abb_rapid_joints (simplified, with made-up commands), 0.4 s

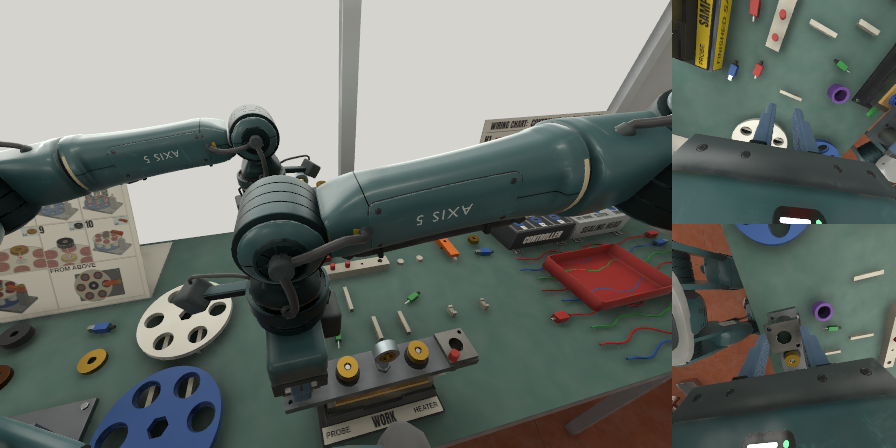R joints 107 -3 -92 111 -75 80 -4, 251 95 157, -1 3 -100, 90 44 1, 43. L joints 96 49 -88 107 -84 95 5, 441 203 159, 1 0 -100, -81 -59 0, 23. Torso joints 400. Base. Camera 114 19 482, 78 17 -60, 22 -98 0
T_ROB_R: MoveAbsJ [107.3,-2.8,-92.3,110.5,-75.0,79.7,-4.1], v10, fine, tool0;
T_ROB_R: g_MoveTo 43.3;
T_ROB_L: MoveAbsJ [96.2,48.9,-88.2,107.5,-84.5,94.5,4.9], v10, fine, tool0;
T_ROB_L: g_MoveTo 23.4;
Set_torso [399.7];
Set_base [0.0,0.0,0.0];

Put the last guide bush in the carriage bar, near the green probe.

T_ROB_R: MoveAbsJ [106.1,-3.5,-96.2,111.0,-77.6,76.3,-3.5], v80, fine, tool0;
T_ROB_R: g_MoveTo 33.4;
Set_base [-0.2,-0.1,0.0];
